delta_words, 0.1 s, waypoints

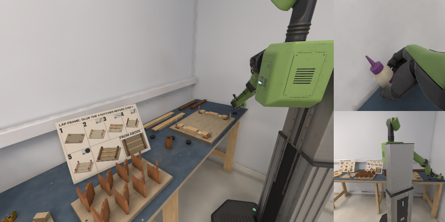R 702 518 1418, 3 42 90, 100 2 -4, 44, tips 15 16 125, 25 74 125, 6 75 126, -10 43 56. Base. Camera 567, -1 37 93, 100 3 0

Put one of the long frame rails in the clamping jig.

R up 2 near 1 tipaway 0 open 19t500491500i500511500m500511500r500497507
